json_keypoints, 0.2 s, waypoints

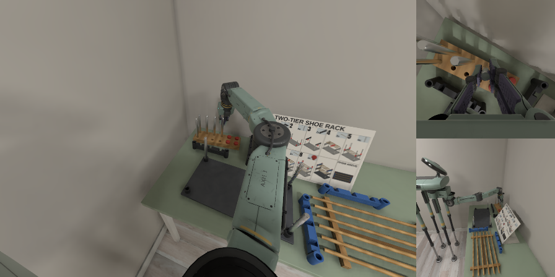R 962 198 150, 30 17 -94, 50 -87 0, 15. Base. Camera 236 29 624, 72 26 -64, 34 -94 0
{"arm": {"points": [925.9, 178.1, 262.4, 953.0, 213.5, 149.6, 970.3, 183.4, 149.7]}, "base": [0.0, 0.0, 0.000]}

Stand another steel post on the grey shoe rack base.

{"arm": {"points": [910.1, 174.8, 314.2, 940.8, 204.1, 201.5, 950.9, 186.9, 201.6]}, "base": [0.0, 0.1, 0.000]}
